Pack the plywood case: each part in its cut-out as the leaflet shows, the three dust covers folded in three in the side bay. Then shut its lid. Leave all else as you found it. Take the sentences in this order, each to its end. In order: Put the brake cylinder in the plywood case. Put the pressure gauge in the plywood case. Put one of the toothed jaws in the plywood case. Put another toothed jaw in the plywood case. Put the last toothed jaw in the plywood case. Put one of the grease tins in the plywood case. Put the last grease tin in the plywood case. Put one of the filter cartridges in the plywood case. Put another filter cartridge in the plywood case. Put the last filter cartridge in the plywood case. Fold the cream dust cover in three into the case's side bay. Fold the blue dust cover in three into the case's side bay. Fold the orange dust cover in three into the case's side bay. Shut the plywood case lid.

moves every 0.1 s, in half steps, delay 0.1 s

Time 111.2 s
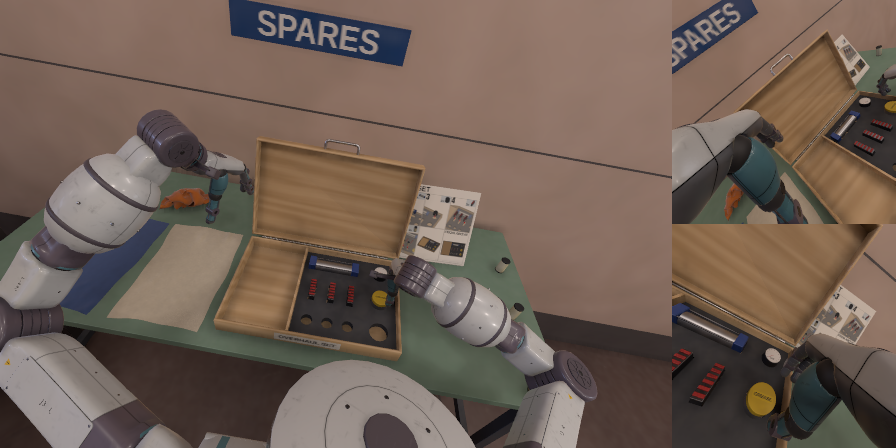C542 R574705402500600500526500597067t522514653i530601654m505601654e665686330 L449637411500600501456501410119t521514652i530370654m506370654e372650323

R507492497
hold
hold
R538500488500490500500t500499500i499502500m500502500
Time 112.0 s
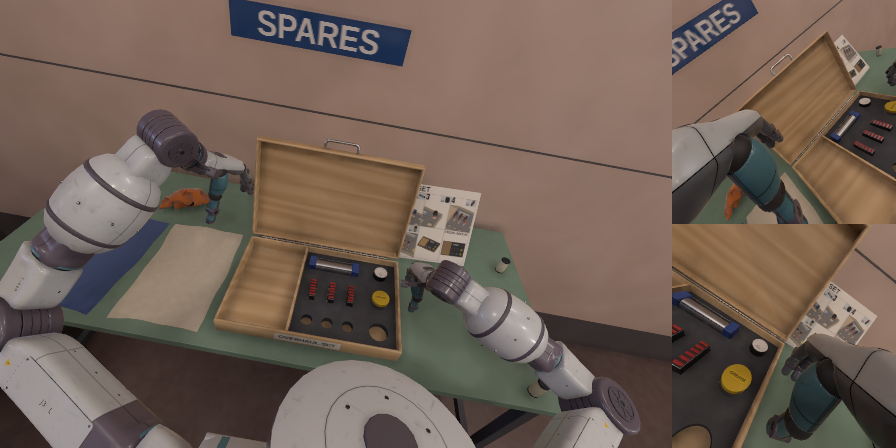C542 R590704397501600499510501599074t522511653i529606654m505606654e678683314 L449636411500600501456501410119t521514652i530370654m506370654e372650323

R592500472502474501500e558474382
R593500471500476500500e552474384
R595500470499476502500e542470387
R595502470499474502500e534468391
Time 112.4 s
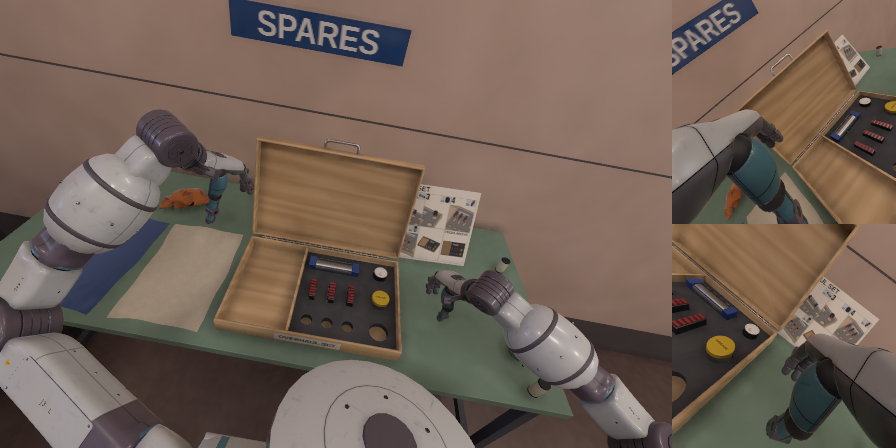C542 R612704390501600500489501599075t522510653i530606654m505606654e693677285 L449637411500600501456501410119t521514652i530370654m506370654e372651323

R594500472500474503500
R593502471499476502500
R593500471500476500500
R592500472500476500500
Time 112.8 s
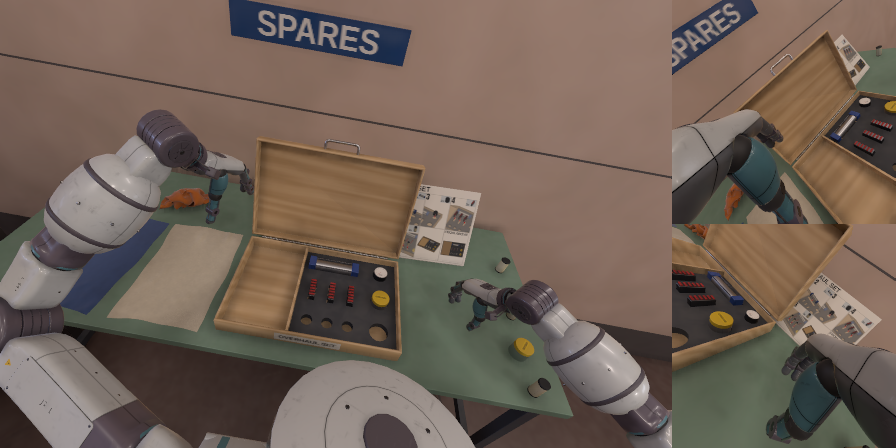C542 R629704385500600500473501596075t522510653i530606654m505606654e698671268 L449637411500600501456501410119t521514652i530370654m506370654e372651323

R593500471499474502500
R594500472499474502500
R594500472500476500500
R592500472500476500500
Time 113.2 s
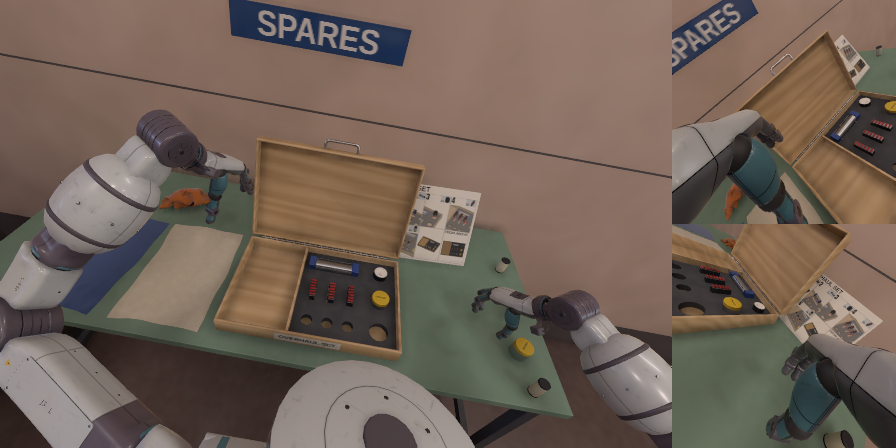C542 R651704378500600500453500588075t522510653i530606654m505606654e699663250 L449637411500600501456501410119t521514652i530370654m506370654e372651323

R592500472500474500500
R593502471500474500500
R589504473500476500500
R570514479498486499500
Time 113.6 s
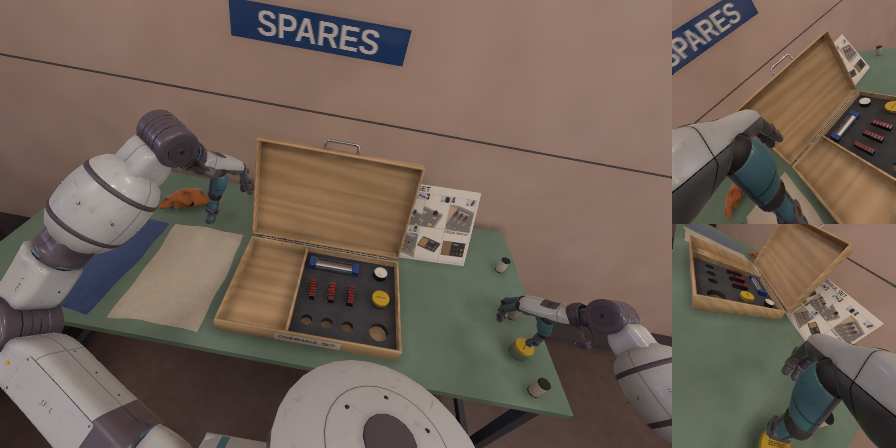C542 R668704373500600501439499579075t522510653i530606654m505606654e699660244 L449637411500600501456501410119t521514652i530370654m506370654e372651323

R547522487
R534528490
R530526492
R521518495
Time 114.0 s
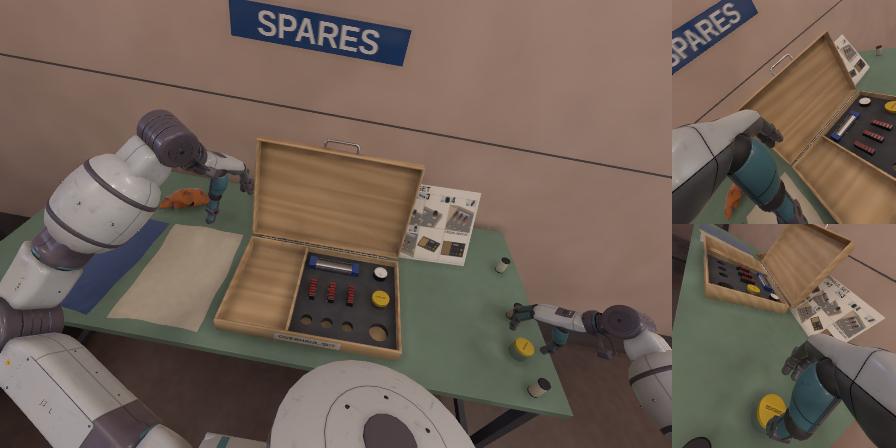C542 R678708370500600500436500577075t522510653i530606654m505606654e699658241 L449637411500600501456501410119t521514652i530370654m506370654e372651323

hold
hold
hold
hold
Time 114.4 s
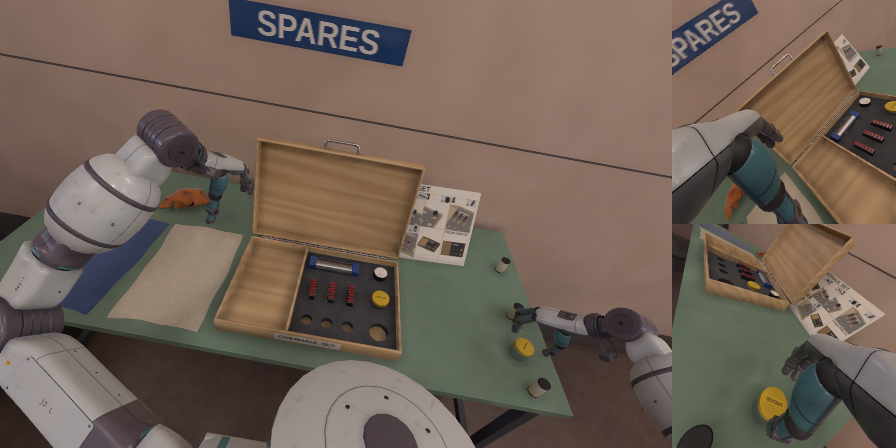C542 R680710370500600500436500577075t522510653i530606654m505606654e699658240 L449637411500600501456501410119t521514652i530370654m506370654e372651323

hold
R500522500
R500544500
R500548500
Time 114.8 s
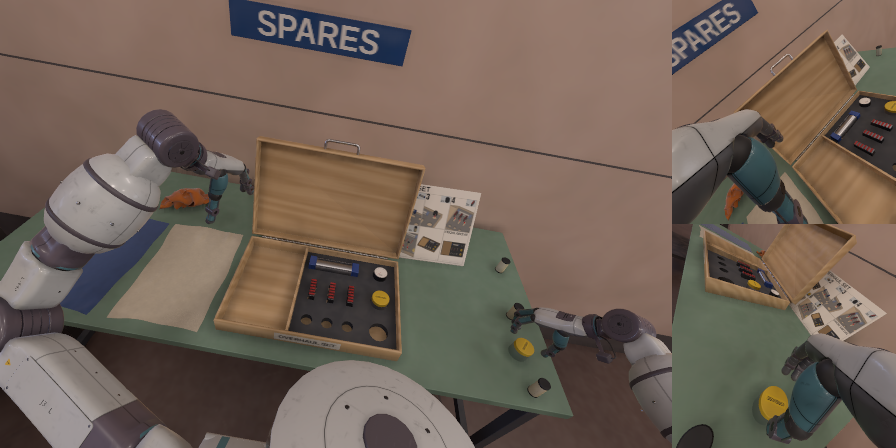C542 R680713370500600500436500577075t522510653i530606654m505606654e699658240 L449637411500600501456501410119t521514652i530370654m506370654e372651323

R502536501
R499530502
R500528500
R500518500500498500500
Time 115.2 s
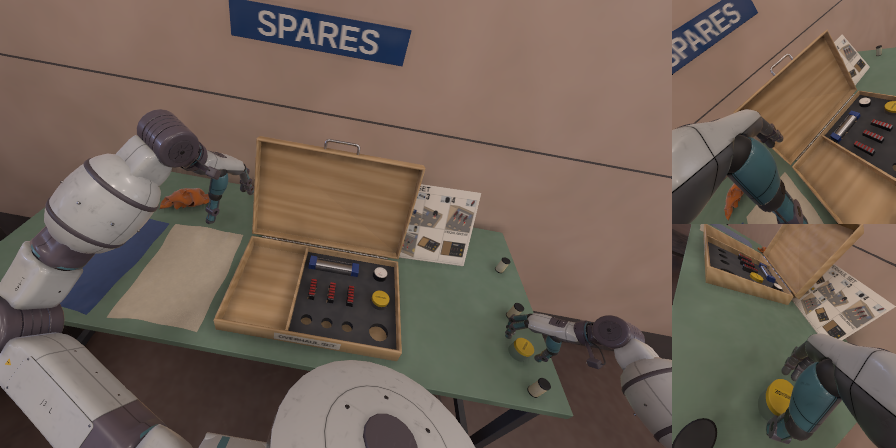C542 R680721370500600500436500577075t522510653i530606654m505606654e699659241 L449637411500600501456501410119t521514652i530370654m506370654e372651323

R500506500
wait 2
Rt500502500i500498500m501498500
Rt500505500i500494500m501495500
Rm500495500
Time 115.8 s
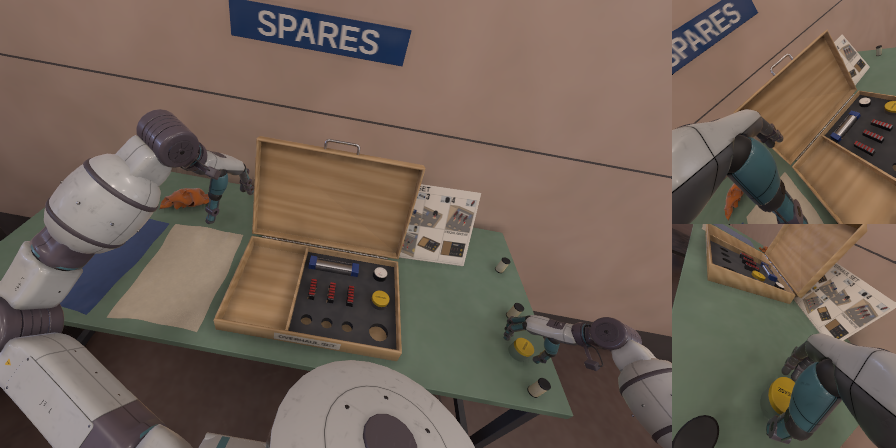C542 R680722370500600500436500576073t522511653i530605654m506605654e699659241 L449637411500600501456501410119t521514652i530370654m506370654e372651323

Rt500504500i500495500m500495500
Rt500504500i500495500m500495500
Ri500495500m500495500
Rt499504500i500495500m500495500
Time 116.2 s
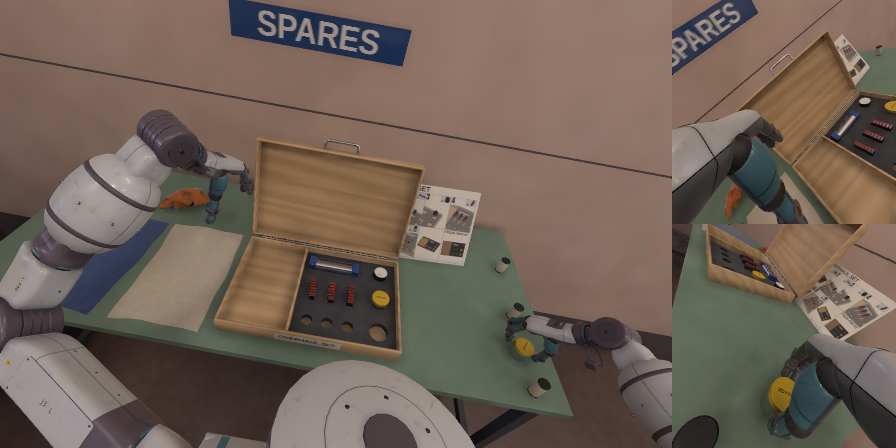C542 R680722370500600500436500576063t522516653i530599654m506600655e699659241 L449637411500600501456501410119t521514652i530370654m506370654e372651323

Rt499504500i500495500m500495500
Rt500499500i500495500m500495500
Rt500498500i500495500m500495500
Ri500501500m500495500
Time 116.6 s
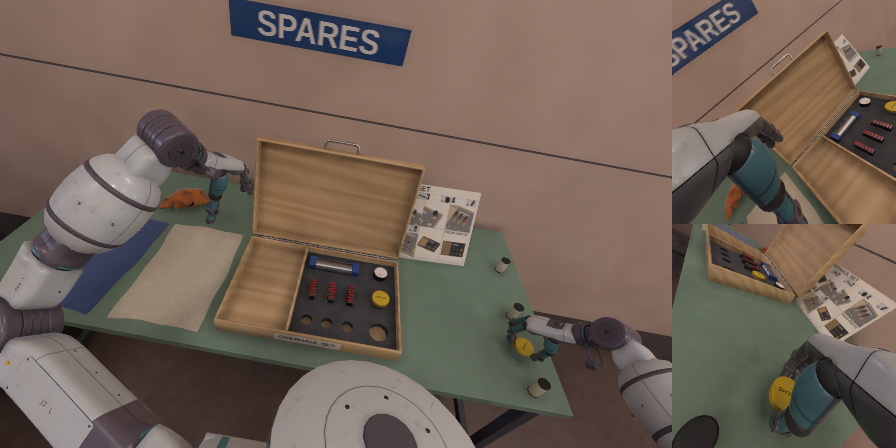C542 R680722370500600500436500576054t521519654i529593654m506593654e699659241 L449637411500600501456501410119t521514652i530370654m506370654e372651323

Rm500495500
Rt500502500i501500500m500499500
Rt501511499i500493499m500498499
Rt501520497i500487498m500496498
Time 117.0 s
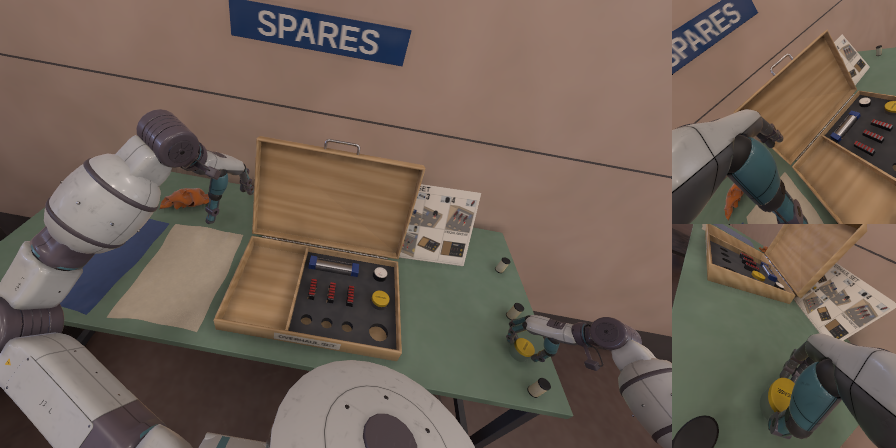C542 R680722370500600500436500576052t521517653i530591654m506590655e699659241 L449637411500600501456501410119t521514652i530370654m506370654e372651323

Rt501525496i500485497m500492497
hold
Rt501524496i499484497m500490498
Rt502524496i499484497
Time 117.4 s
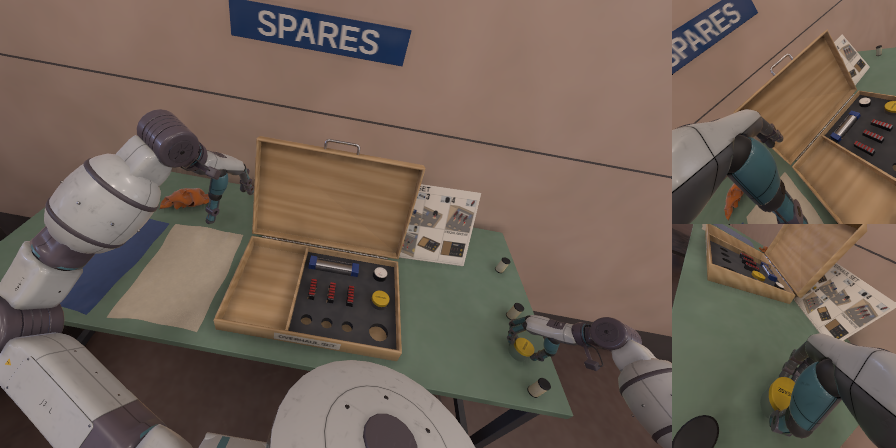C542 R680722370500600500436500576049t521520653i530590654m506589654e699659241 L449637411500600501456501410119t521514652i530370654m506370654e372651323

hold
hold
R500482500
R497466500
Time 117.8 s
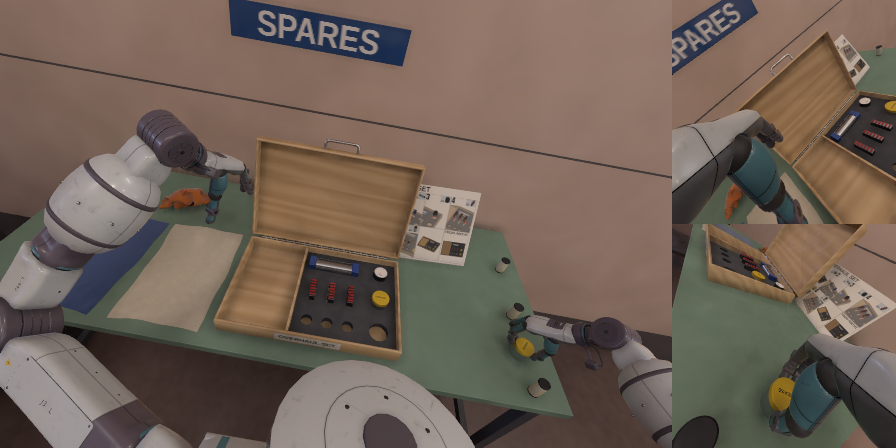C542 R680721370500600500436500576049t521519653i530589654m505589655e699659241 L449637411500600501456501410119t521514652i530370654m506370654e372651323

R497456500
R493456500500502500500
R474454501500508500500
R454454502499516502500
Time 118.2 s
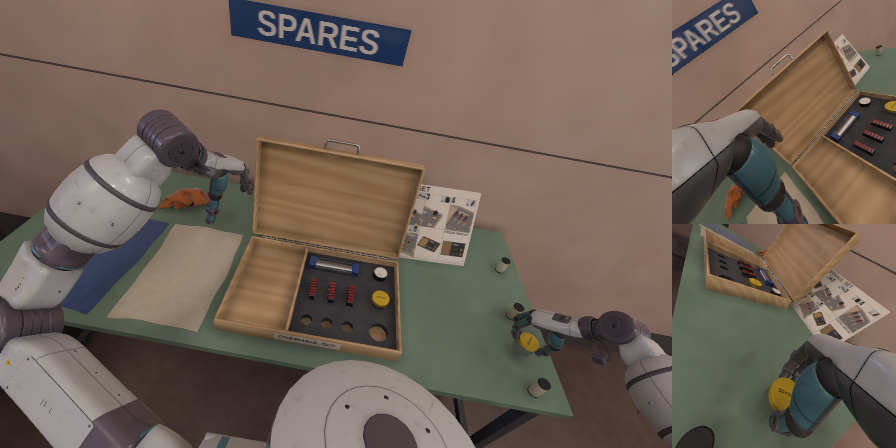C542 R678712370500600500438500578049t521519653i530589654m505589655e699658240 L449637411500600501456501410119t521514652i530370654m506370654e372651323

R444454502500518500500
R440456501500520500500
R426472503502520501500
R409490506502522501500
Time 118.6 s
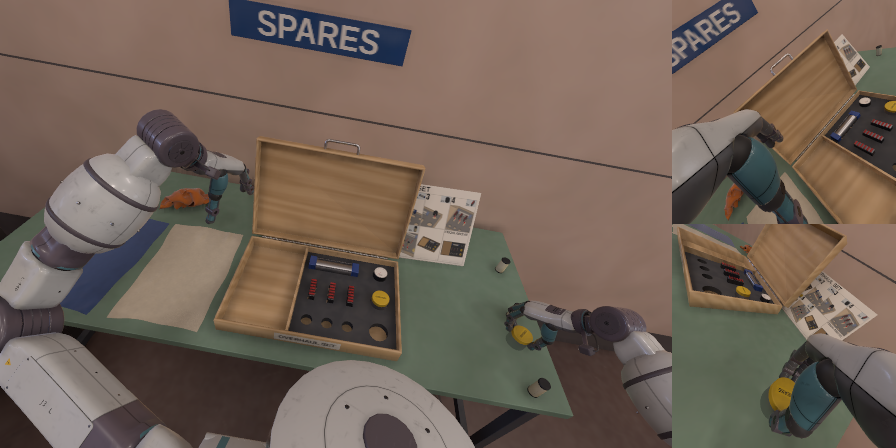C542 R667704370500600500448500585049t521519653i530589654m505589655e699656239 L449637411500600501456501410119t521514652i530370654m506370654e372651324

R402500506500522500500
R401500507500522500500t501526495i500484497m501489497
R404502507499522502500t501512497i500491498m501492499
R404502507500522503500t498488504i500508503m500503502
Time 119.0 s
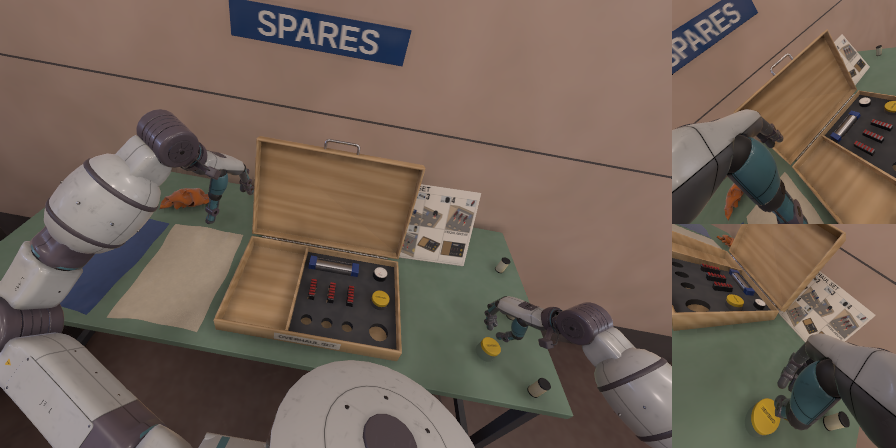C542 R646703372500600500463500593012t523544649i530573651m506579652e699658242 L449637411500600501456501410119t521514652i530370654m506370654e372651324

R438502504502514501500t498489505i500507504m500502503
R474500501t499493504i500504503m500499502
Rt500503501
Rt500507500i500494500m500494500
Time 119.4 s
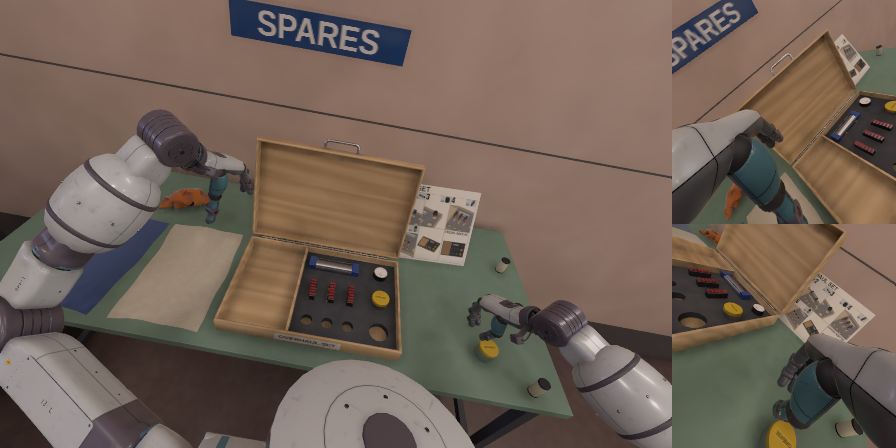C542 R636704372500600500471500596022t521536653i530578655m506578655e699663248 L449637411500600501456501410119t521514652i530370654m506370654e372651324

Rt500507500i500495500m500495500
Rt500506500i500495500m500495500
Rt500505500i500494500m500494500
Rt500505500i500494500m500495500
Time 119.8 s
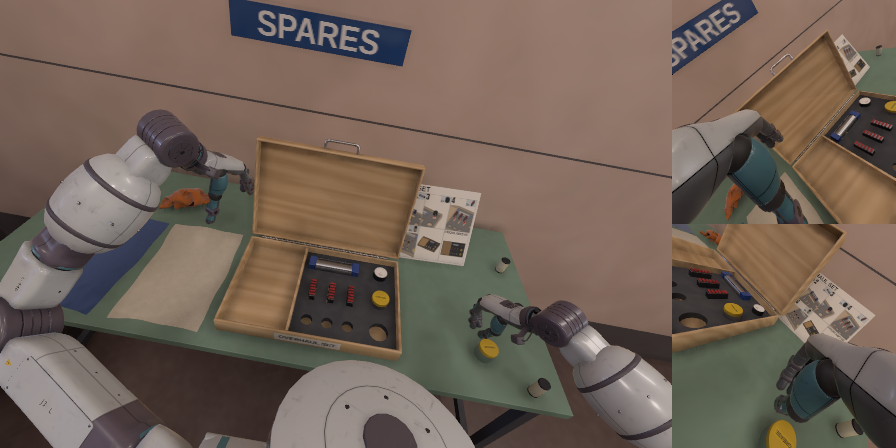C542 R636704372500600500470500596006t522544653i530571655m506571655e699663248 L449637411500600501456501410119t521514652i530370654m506370654e372651323

Rt500505500i500494500m500494500
R504502498500502500500t500497500i500504500m500504500
R517506493500508500500t500492500i500510500m500509500
R530508489500512500500t500489500i500514500m500513500
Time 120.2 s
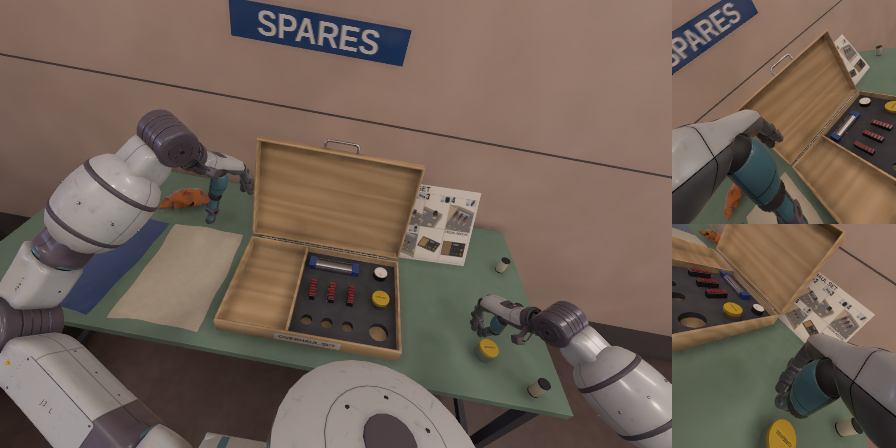C542 R636704372500600500472500596003t522546654i530569655m506569655e699663248 L449637411500600501456501410119t521514652i530370654m506370654e372651323

R537510487500512500500t500488500i500512500m500512500
R537510487500512500500t500488500i500511500m500512500
R538510488498512499500t500488500i500511500m500511500
R533512489498514499500t500489500i500511500m500511500
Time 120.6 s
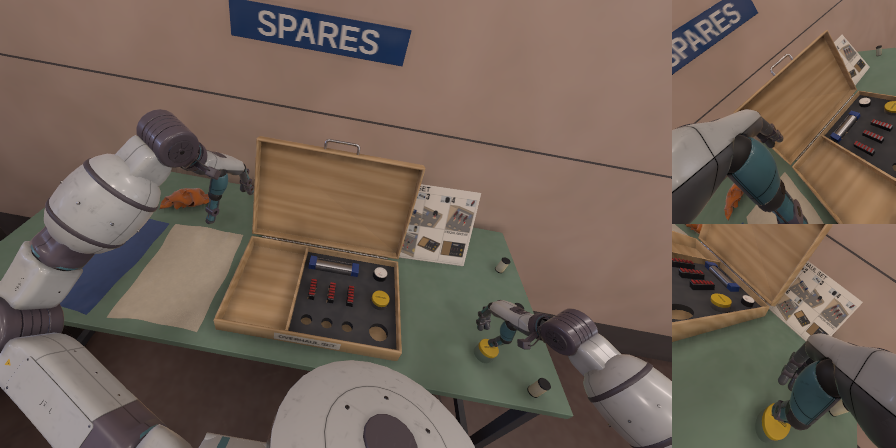C542 R645706369500600500481500598036t522529654i530586655m506587655e699657240 L449637411500600501456501410119t521514652i530370654m506370654e372651323

R521518491500516500500t500489500i500511500m500511500
R512520494500518500500t500489500i500511500m500511500
R511518495500518500500t500488500i500511500m500511500
R510518497501516498500t500490500i500509500m500509500
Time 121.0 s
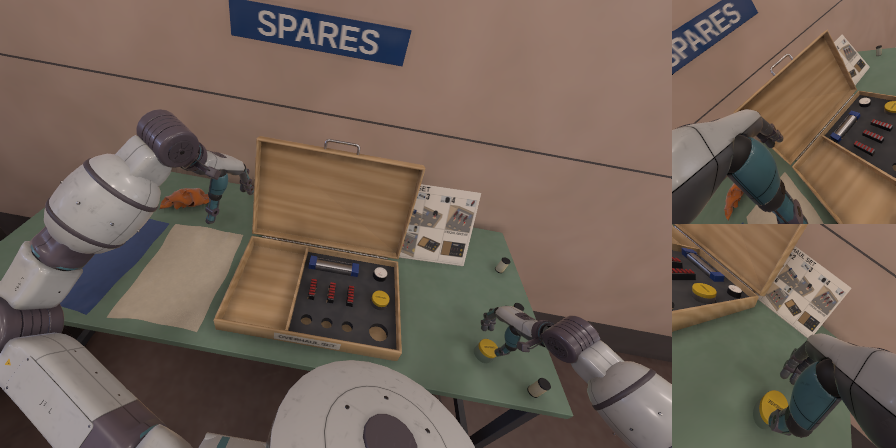C542 R648710368500600500492500600060t521518654i530599655m506599655e699654237 L449637411500600501456501410119t521514652i530370654m506370654e372651323

R506516499501510498500
R501512498
R500506500
hold
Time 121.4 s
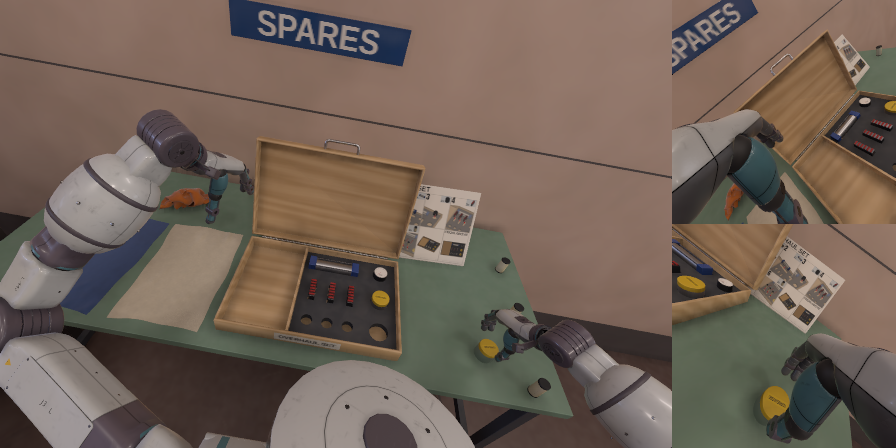C542 R649712367500600500498500600075t521510654i530606655m506606655e698654237 L449637411500600501456501410119t521514652i530370654m506370654e372651323

hold
R500514497
R500528497
R500534497
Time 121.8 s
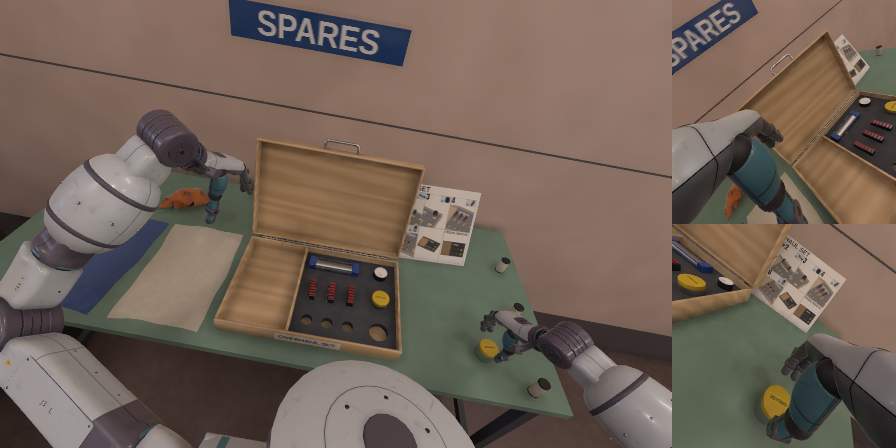C542 R649715367500600500498500600075t521510654i530606655m506606655e698654237 L449637411500600501456501410119t521514652i530370654m506370654e372651323

R500530500
R500530500
R500528500
R500518500
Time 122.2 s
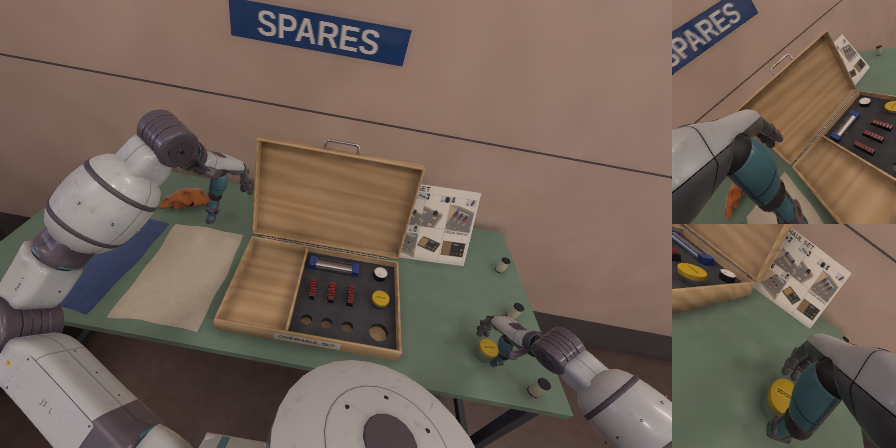C542 R649722367500600500498500600075t521510654i530606655m506606655e698654237 L449637411500600501456501410119t521514652i530370654m506370654e372651323

hold
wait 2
Rt500504500i500498500m500496500
Rt500505500i500496500m500495500
Rm500495500
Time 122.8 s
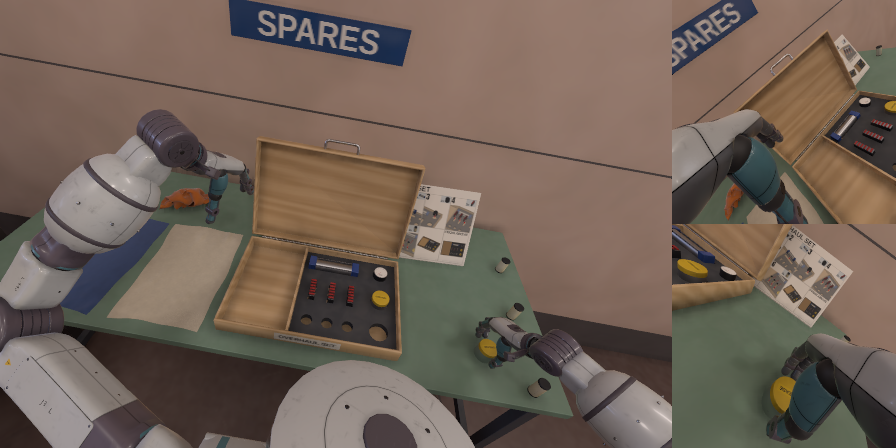C542 R649723367500600500498500600072t521511654i530605655m506604655e698654237 L449637411500600501456501410119t521514652i530370654m506370654e372651323

Rt500504500i500496500m500495500
Rt500503500i500496500m500495500
Rt500503500i500495500m500494500
Rt500503500i500495500m500494500
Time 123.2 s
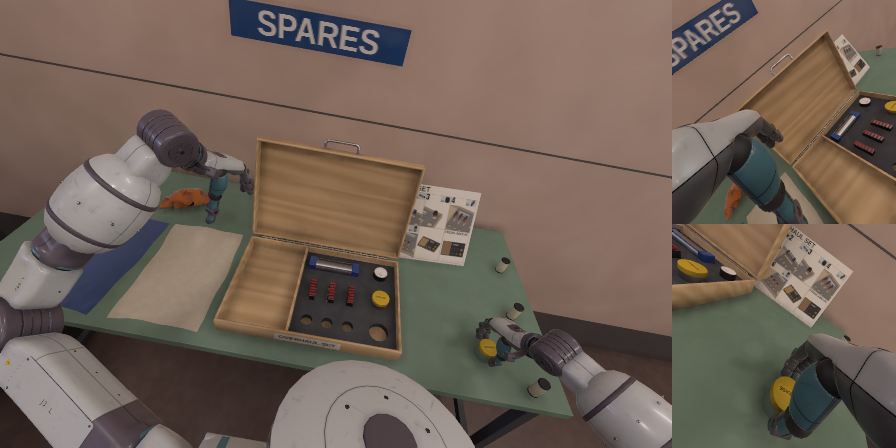C542 R649723367500600500498500600062t522516654i530600655m506598655e698654237 L449637411500600501456501410119t521514652i530370654m506370654e372651323

Rt500504500i500495500m500494500
Rt500504500i500494500m500494500
Rt500504500i500494500m500498500
Rt500499500i500494500m500500499
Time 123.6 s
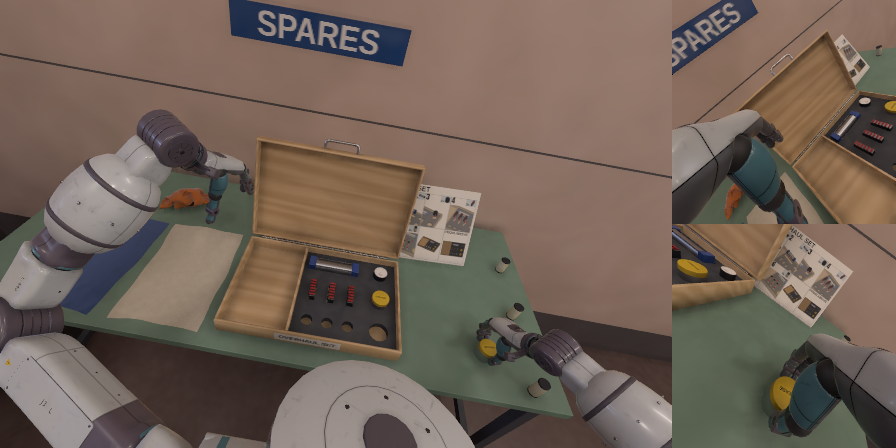C542 R649723367500600500498500600054t522519654i530594655m506592655e698654237 L449637411500600501456501410119t521514652i530370654m506370654e372651323

Rt500502499i500498499m500498499
Rt500508499i500496499m500496499
Rt501514498i500494498m500495499
Rt501514498i500493499
Ri500492499m500495499
hold
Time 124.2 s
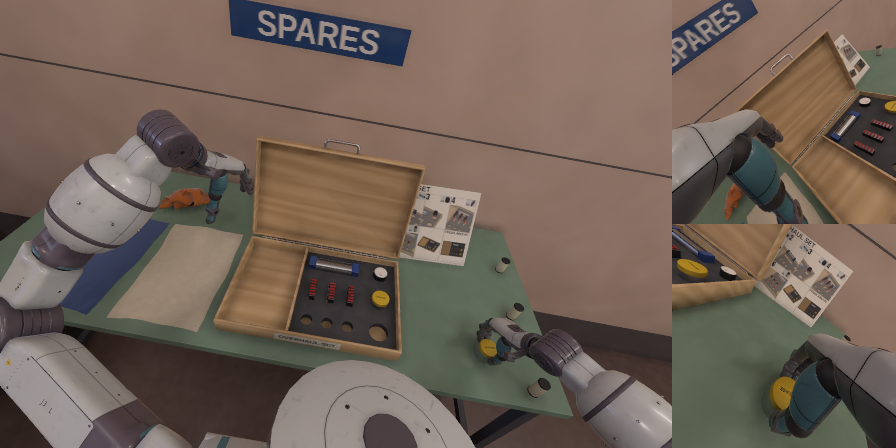C542 R649723367500600500498500600051t522520653i530591654m506591654e698654237 L449637411500600501456501410119t521514652i530370654m506370654e372651323

hold
R500490500
R497480500
R497474500
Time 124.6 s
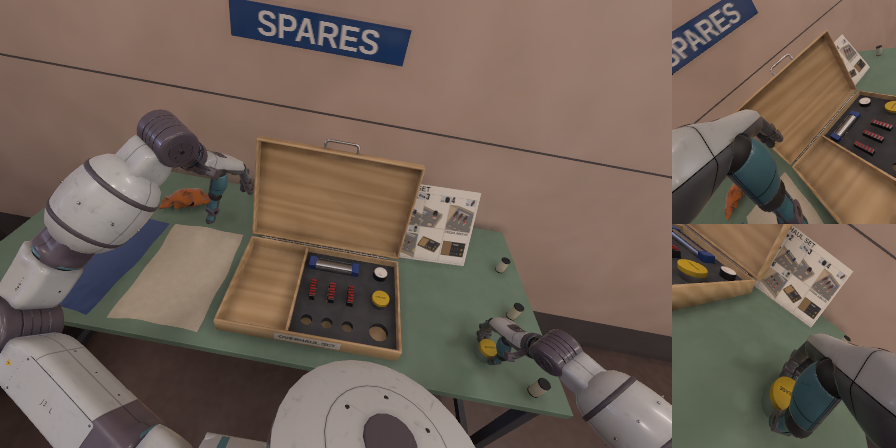C542 R649722367500600500498500600050t522520653i530591655m506591654e698654237 L449637411500600501456501410119t521514652i530370654m506370654e372651323

R494474501
R487474501
R478472504
R472472505
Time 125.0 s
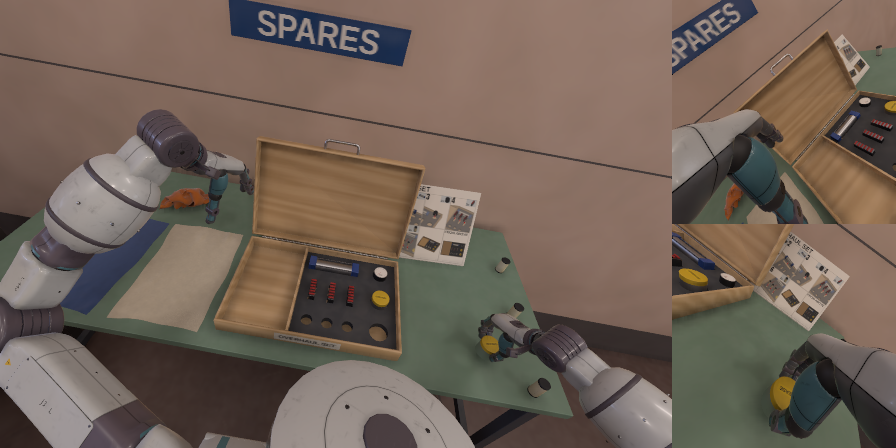C542 R647716367500600500498500600050t522520653i530591655m506591655e699655238 L449637411500600501456501410119t521514652i530370654m506370654e372651324

R470474503
R469474502
R466472503
R449480505
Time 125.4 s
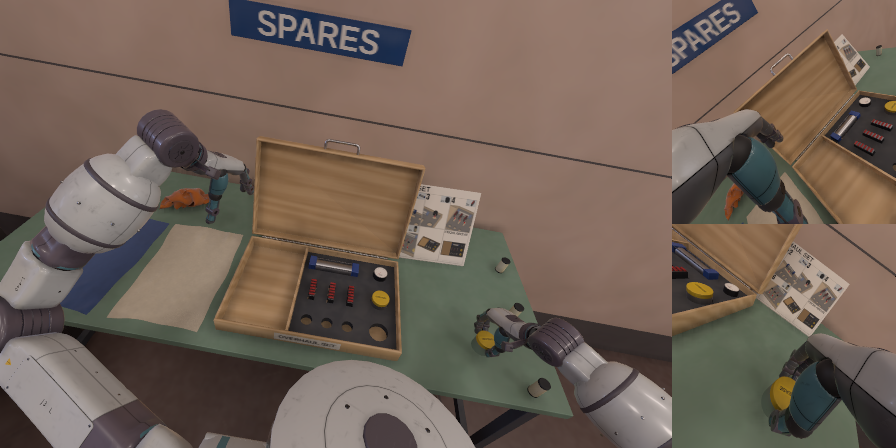C542 R642711368500600500498500600050t522520653i530591655m506591655e699657241 L449637411500600501456501410119t521514652i530370654m506370654e372651324

R433488508499502502500
R421494510497504500500
R420492511498504499500e499556580
R419492510500504500500
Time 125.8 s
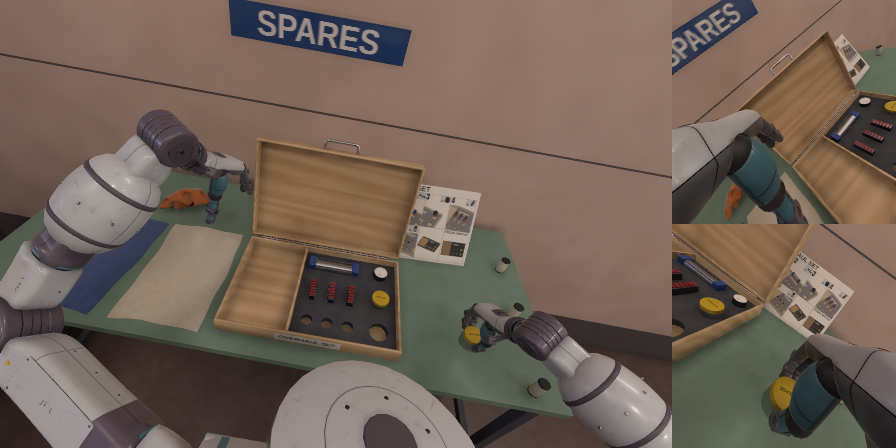C542 R629708369500600500500500600050t522520653i530591655m506591655e699666252 L449637411500600501456501410119t521514652i530370654m506370654e372651323

R419490510500504500500
R419492510500504500500
R419492510
R419492510498502499500
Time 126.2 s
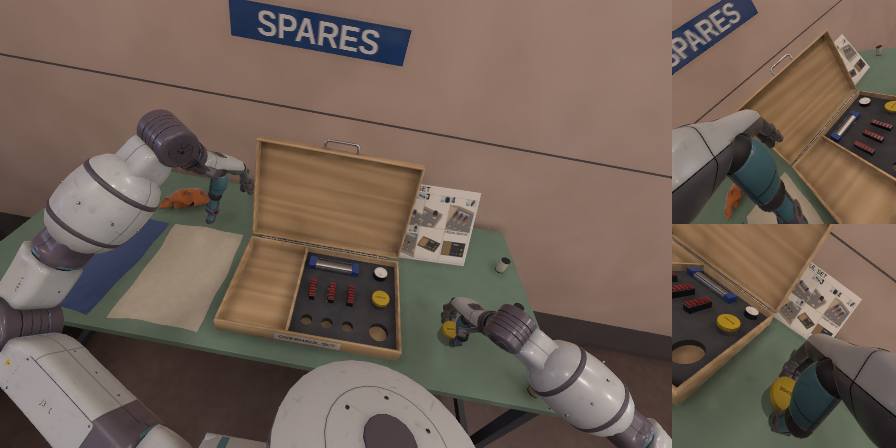C542 R612706371499600500503500600050t522520653i530591655m506591655e697678271 L449637411500600501456501410119t521514652i530370654m506370654e372650323

R421492510498504499500e463538606
R420496509500504500500e458532603
R420498509500504500500e456530599
R420500509500504500500
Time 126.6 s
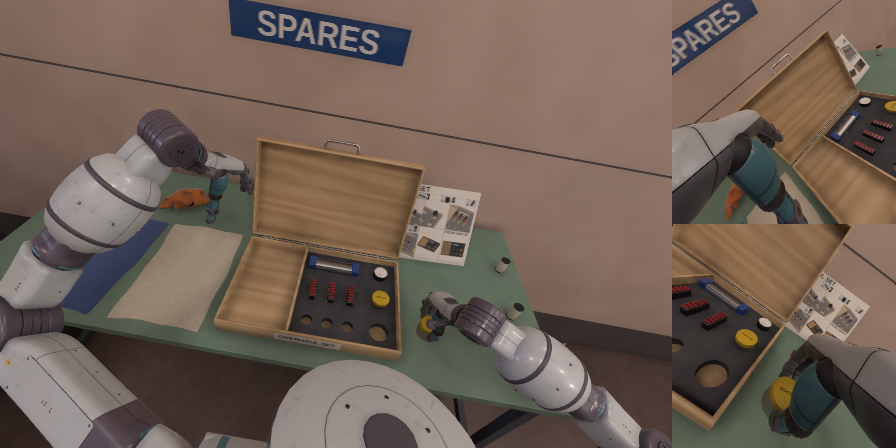C542 R595705373499600500506500600050t522520653i530591655m506591655e689686292 L449637411500600501456501410119t521514652i530370654m506370654e372650323

R423498511500504500500
R421500510498504499500
R424500509498504499500e447500587
R438506507e464480563
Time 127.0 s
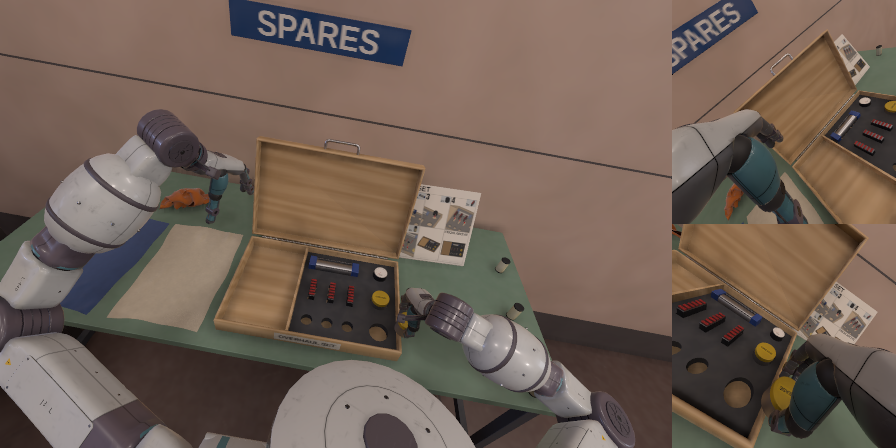C542 R576705375499600499509501600050t522520653i530591655m506591655e674692317 L449637411500600501456501410119t521514652i530370654m506370654e372650323

R455512504e475486541
R462516502e475502531
R466516503502500501500e478496526
R476514502e491484516
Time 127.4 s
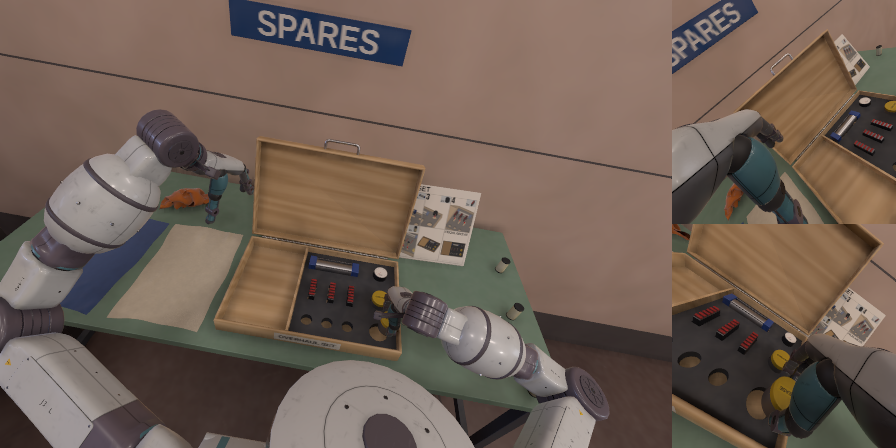C542 R567707376500600499510501599050t522520653i530591655m506591655e670691323 L449637411500600501456501410119t521514652i530370654m506370654e372651324

R489516502e502484504
R497514500e505494496
R498514499t499512499m500494499
R497514500
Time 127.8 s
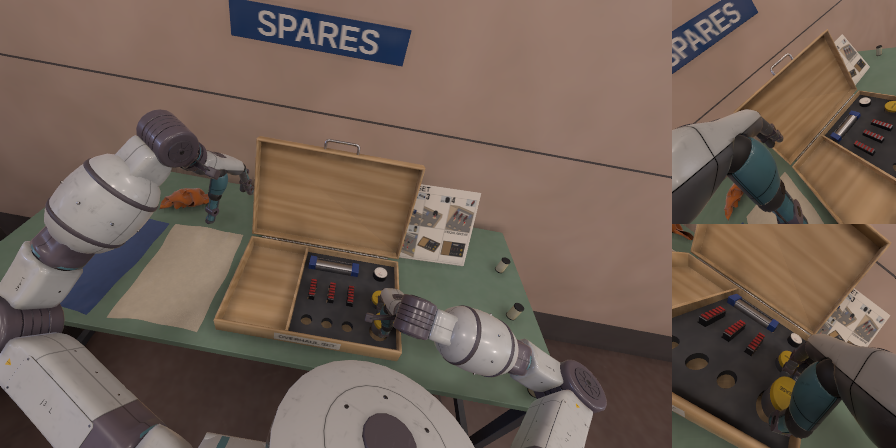C542 R564711377500600500510500599050t522520653i530591655m506591655e669688325 L449637411500600501456501410119t521514652i530370654m506370654e372651324

R497514500
R497508500
hold
R500500500
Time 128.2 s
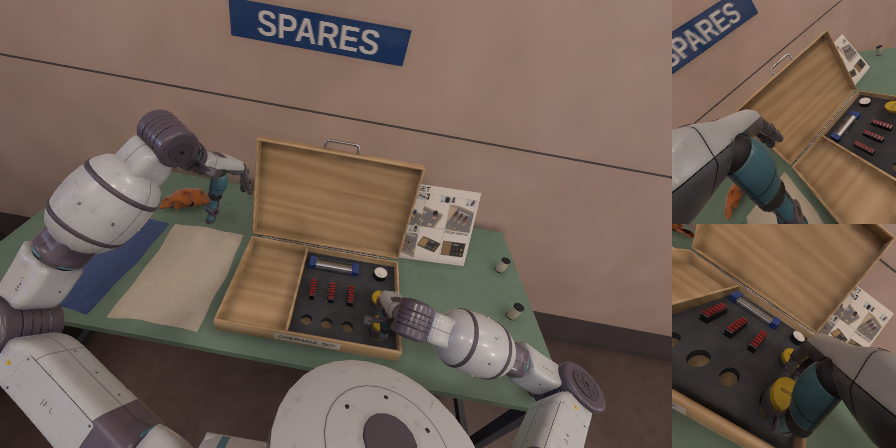C542 R563714377499600500510500599050t521519653i530590655m506590655e669690325 L449637411500600501456501410119t521514652i530370654m506370654e372651324

hold
Rt501513499m501495498
R502502501
R502504501
R502506501
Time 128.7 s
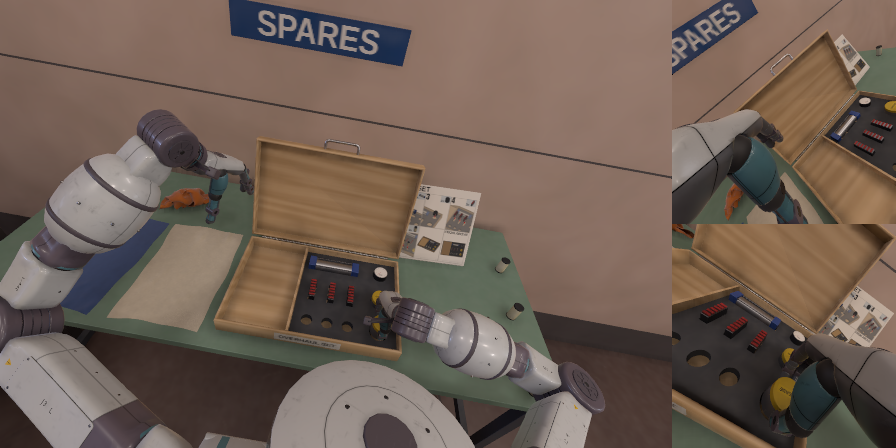C542 R563714377499600500510500599050t521519653i530590655m506590654e669690324 L449637411500600501456501410119t521514652i530370654m506370654e372651324

R500506500
R500506500
R500506500
R500506500
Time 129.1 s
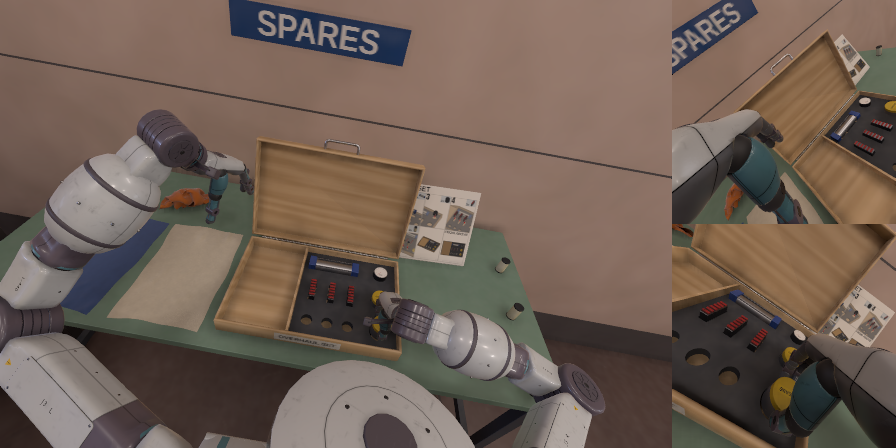C542 R564715377499600500510500599050t521519653i530590655m506591654e670691324 L449637411500600501456501410119t521514652i530370654m506370654e372651324

R498506499
R498508499t502513499i499493499
R500510500
R500510500
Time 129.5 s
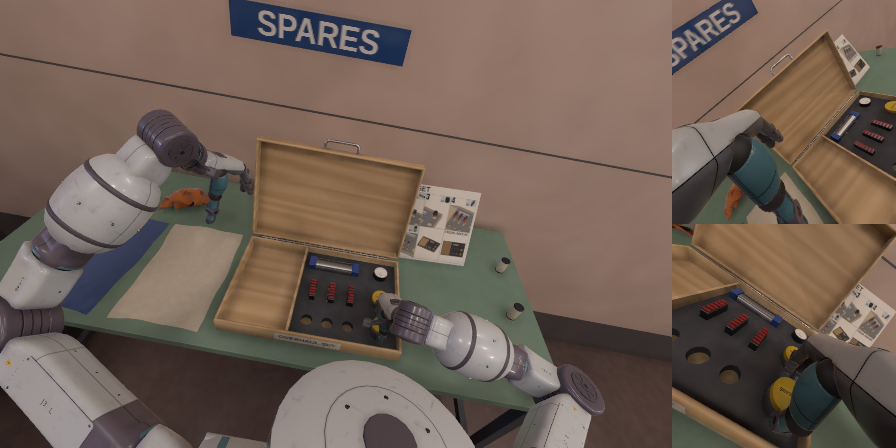C542 R563717377499600500510500599050t521519654i530590655m506590654e669692324 L449637411500600501456501410119t521514652i530370654m506370654e372651324

R500510500
R500510500
R500510500
hold
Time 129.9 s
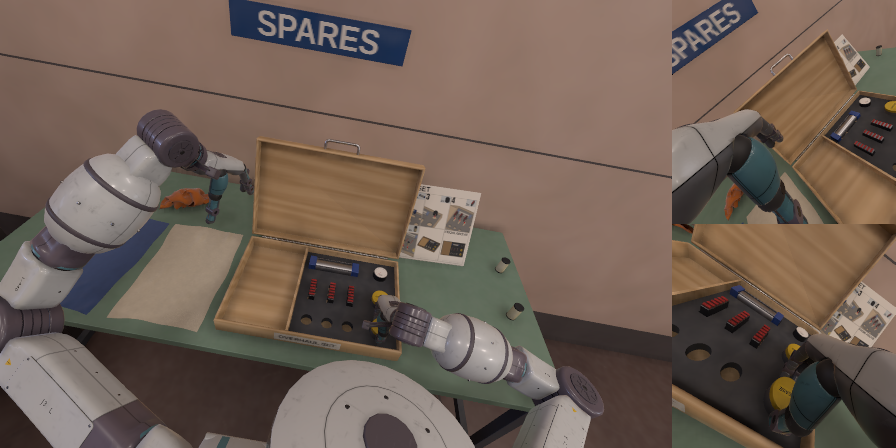C542 R563719377499600500510500599050t522519654i530591655m506590654e670693323 L449637411500600501456501410119t521514652i530370654m506370654e372651324

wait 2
R500500500t500507499i500496499m500497499
Rt500501500i500499500m500499500
Rt500499500i500501500m500501500
hold
Rt500499500i500501500m500501500
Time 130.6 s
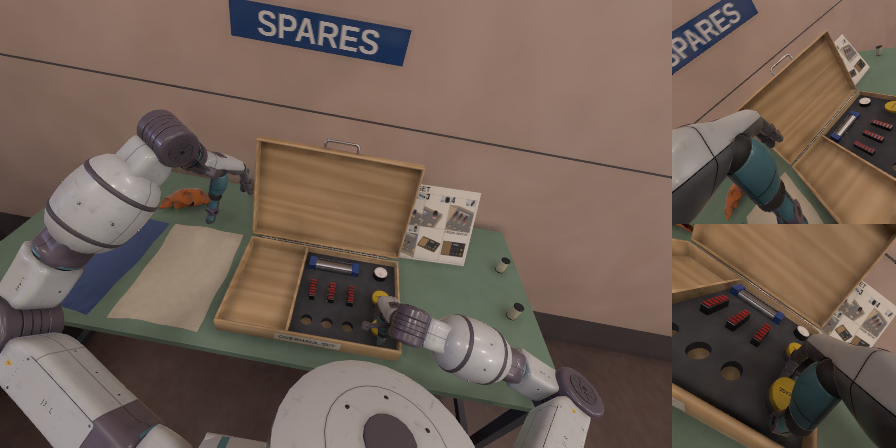C542 R563720377499600500510500599054t522517654i530592655m506592654e670694322 L449637411500600501456501410119t521514652i530370654m506370654e372651324

Ri500502500m500502500
Rt500496500i500505500m500506500
Rt500494500i500509500m500508500
Rt500497500i500507500
Rt500500499
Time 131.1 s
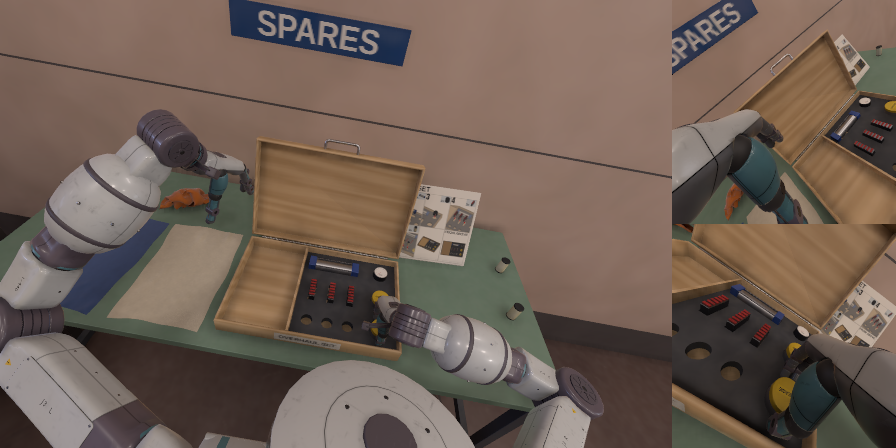C542 R563720377499600500510500599066t522513654i530600655m506599655e670694323 L449637411500600501456501410119t521514652i530370654m506370654e372651324

Rt500502500
Rm500501500
hold
R500500503
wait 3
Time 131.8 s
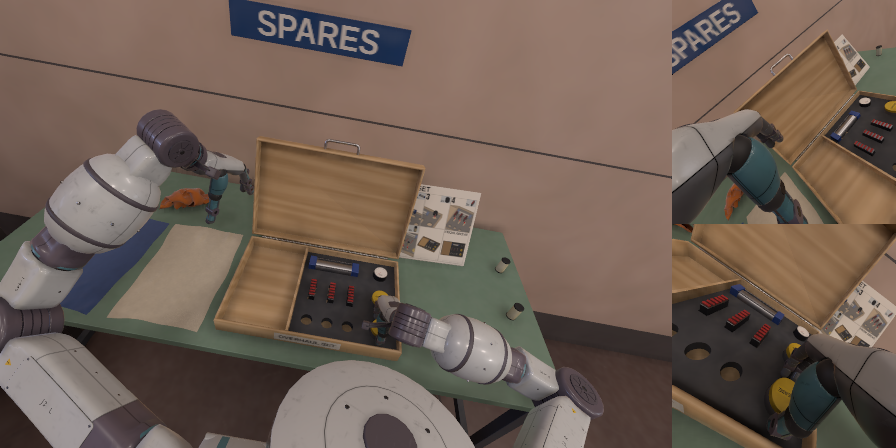C542 R563720377499600500510500599066t522515654i530601655m506601655e670694323 L449637411500600501456501410119t521514652i530370654m506370654e372651324

R500482500
R501464498e497476510
R500456497e498472513
R503458500e497476510
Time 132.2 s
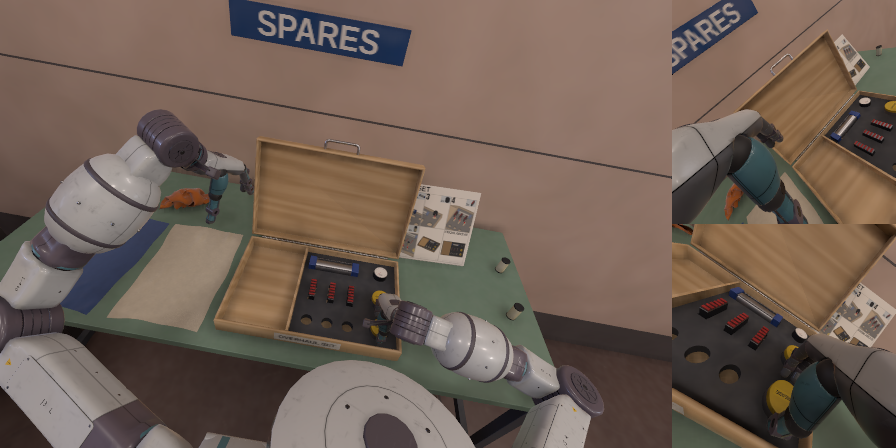C542 R564716377499600500510500599066t522515654i530601655m506601655e670692324 L449637411500600501456501410119t521514652i530370654m506370654e372651324

R517460497e511476495
R534460495501496498500
R542462493
R542462493500496500500
